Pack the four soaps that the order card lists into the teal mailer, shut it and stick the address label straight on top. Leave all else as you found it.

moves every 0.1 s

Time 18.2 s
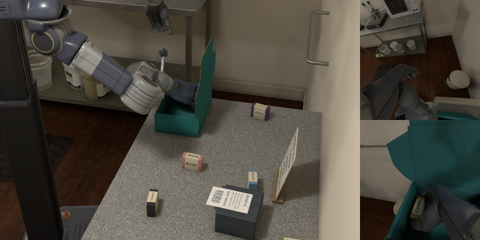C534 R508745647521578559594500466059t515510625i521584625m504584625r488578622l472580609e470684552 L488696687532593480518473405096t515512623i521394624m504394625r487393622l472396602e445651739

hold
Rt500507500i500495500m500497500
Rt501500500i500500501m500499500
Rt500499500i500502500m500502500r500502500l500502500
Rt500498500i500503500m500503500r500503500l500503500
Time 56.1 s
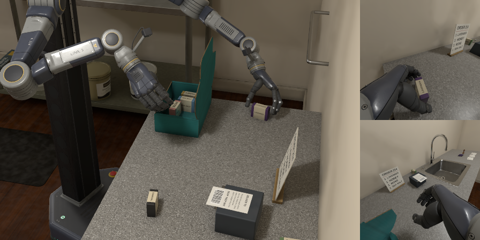C534 R489702575563577512519500402030t515524624i521570625m504569625r487570621l472572609e378684573 L571746628469578445413500549082t515502625i521404625m504404625r488403622l473406607e513687725

L499502501
hold
hold
Lt500498500i500504500m500504500r500504500l499505502
Lt500490500i500512500m500512500r500512500l499513502
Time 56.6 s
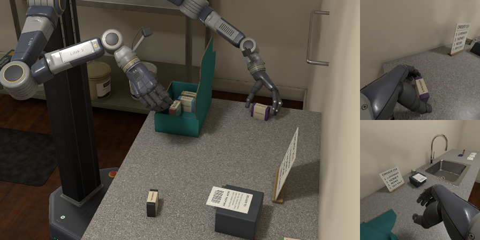C534 R489702575563577512519500402030t515524624i521570625m504569625r487570621l472572609e379684573 L572746627469578445413500549081t515501625i521405625m504405625r488404622l473407608e513687724

Li500512500m500512500r500512500
Lt500491499i500512500m500512500r500512500l500504500
Lt500491500i500505500m500505500r500505500l500501500
Lt500499500i500501500m500499500r500505500
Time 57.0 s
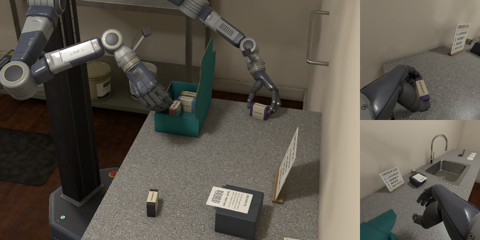C534 R489702575563577512519500402030t515524624i521570625m504569625r487570621l472572609e378684573 L572746628469578445413500549061t515493624i521418625m504418626r488419622l472417610e513687724

Lt500493500i500502500m500500499l500502500
Lt501488500i500506500m500503500
Lt501486499m500504499
Lt501486499i500509499m500506499r500502500l500502500
Li500510499m500507499
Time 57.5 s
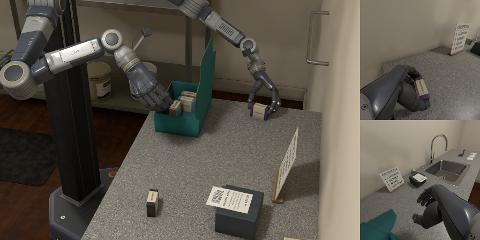C534 R489702575563577512519500402030t515524624i521570625m504569625r487570621l472572609e378684573 L572746627469578445413500549060t515491625i521417626m504416625r488422622l472420610e513687724

Lr500502500l500502500
Lt501486499
L499496501
L499483501
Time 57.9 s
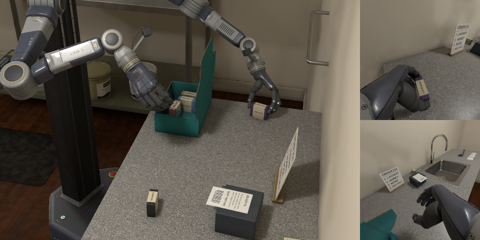C534 R489702575563577512519500402030t515524624i521570625m504569625r487570621l472572609e378684573 L572745627469578445413500549059t515492624i521418625m504417625r488424622l472421610e513687724

L499468502
L502459506
L506458512
L514470524e506485515
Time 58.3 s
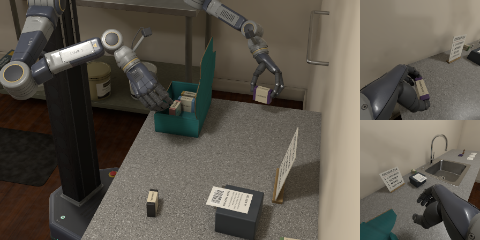C534 R488702575563577512519500402030t515524624i521570625m504569625r487570621l472572609e378684573 L574728631469578445413500549059t515492624i521418625m504417625r488424622l472422610e517680731

L520484534e502493512
L520494533e499499507
L516498526e499500503
L509499515
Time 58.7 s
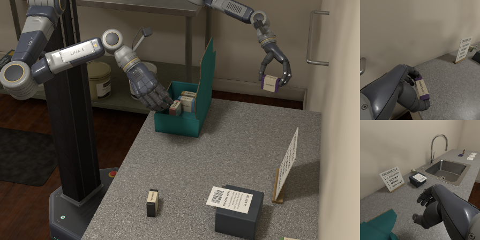C534 R489702575563577512519500402030t515524624i521570625m504569625r487570621l472572609e379684573 L583726644469578445413500549059t515492624i521418625m504417625r488424622l472422610e517678736

hold
L498499500
hold
hold
hold
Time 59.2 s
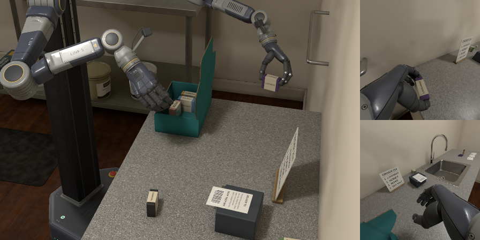C534 R489702575563577512519500402030t515524624i521570625m504569625r487570621l472572609e379684573 L583726644469578445413500549059t515492624i521418625m504417625r488424622l472422610e517678736

B498496504
B493487515
B486475530
R494499498500500499500 B479464544
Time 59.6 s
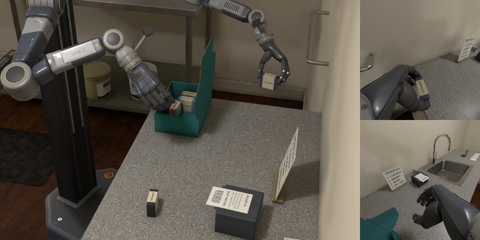C534 R490702577562577515524500403030t515524624i521570625m504569625r487570621l472572609e378684569 L581727650471577444411499545059t515492624i521418625m504417625r488424622l472422610e509678739

R493499498 B475455553
B473451559
B473450560
B474454556
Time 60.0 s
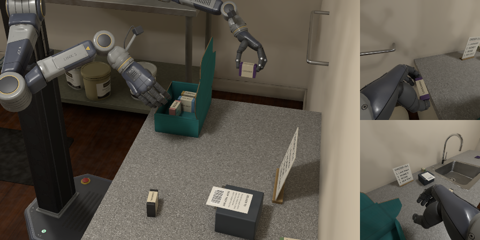C534 R485702581559576526541500409030t515524624i521570625m504569625r487570621l472572609e379685554 L562725670482578440404500528059t515492624i521418625m504417625r488424622l472422610e478678745

B478461547
B484471535
B491483521
hold
